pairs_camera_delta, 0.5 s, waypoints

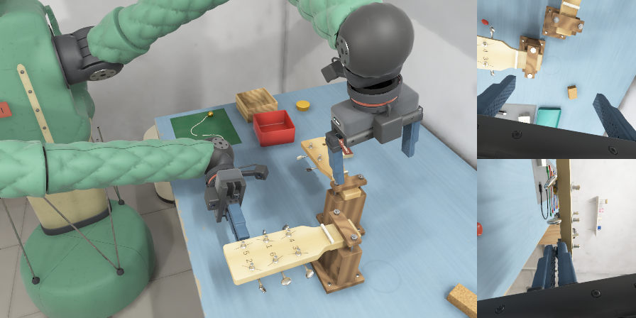R 6 142 717, 28 71 -65, 15 -70 -70, 6. L 213 4 611, 23 71 67, 93 -36 7, 110. Camera 675, -3 -77 -64

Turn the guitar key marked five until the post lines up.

R: position x=-1 y=+1 z=+0 rotation rx=+18.9 ry=+45.9 rz=-42.4 grip=+1 | L: position x=+0 y=-1 z=+1 rotation rx=+0.0 ry=+0.0 rz=-0.2
